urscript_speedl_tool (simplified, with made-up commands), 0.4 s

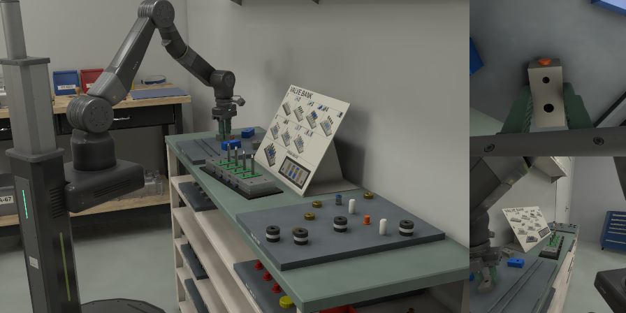R -54 506 2064, 0 100 0, -55 0 -83, 31. Base. Camera 548, -1 28 96, 100 3 0

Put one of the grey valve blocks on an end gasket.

speedl(in_tool([0.073, 0.104, -0.093, 0.00, 0.00, 0.70]), a=5)
rq_move(255)
set_base([0.000, 0.000, 0.000])
